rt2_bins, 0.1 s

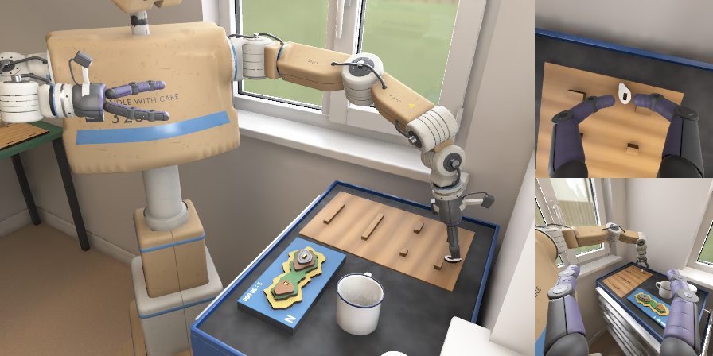R 280 -6 394, 12 99 -7, 99 -12 -8, 126, tips 0 -74 146, 0 74 147. L 510 582 36, 19 23 -95, 77 -64 0, 23, tips 0 20 130, 0 -19 131. Base. Camera 1065 -91 649, -82 31 -49, 36 93 0

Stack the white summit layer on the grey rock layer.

0 128 128 128 128 128 128 0 128 128 128 128 128 128 128 128 126 128 128 128 208 128 128 128 128 128 128 128 128 128
